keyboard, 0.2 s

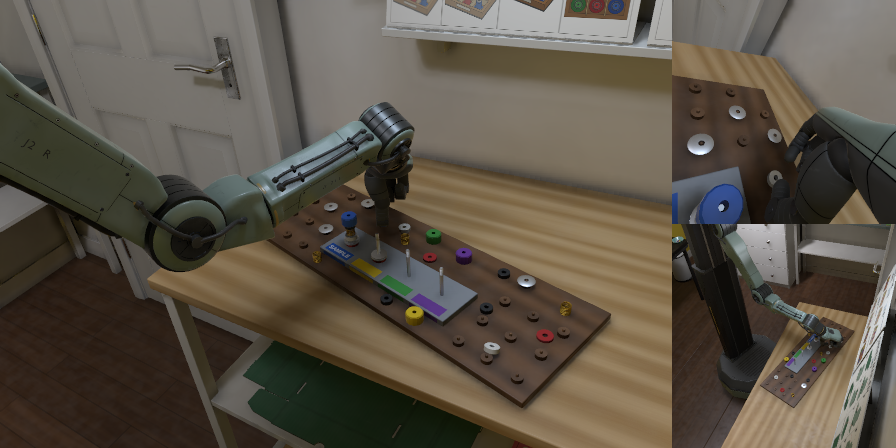R 15 637 940, -1 100 -1, 9 1 100, 15, tips 22 32 128, 23 81 130, 8 53 89, -13 48 80. Base. Camera 1473, -7 57 82, 99 12 0

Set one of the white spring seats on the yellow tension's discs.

> f1 w1
